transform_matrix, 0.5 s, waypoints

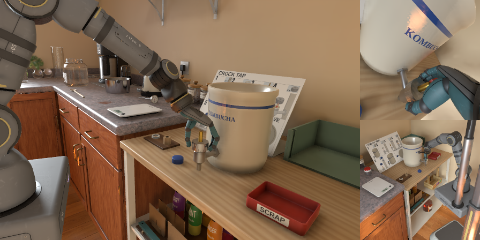R 528 18 955, -1 2 -100, 82 -57 -2, 49, tips 12 9 105, 20 70 105, 5 70 105. Base. Camera 257 -519 1203, 35 89 -28, 93 -35 3
matrix: 0.570 0.821 -0.007 0.528 0.821 -0.570 0.017 0.018 0.010 -0.016 -1.000 0.955; gripper: 0.049; thumb: 0.012 0.009 0.105; index: 0.020 0.070 0.105; middle: 0.005 0.070 0.105
base: 0.000 0.000 0.000

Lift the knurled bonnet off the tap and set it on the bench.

matrix: 0.934 0.358 0.001 0.530 0.358 -0.934 -0.009 0.017 -0.002 0.008 -1.000 0.956; gripper: 0.048; middle: 0.006 0.070 0.105
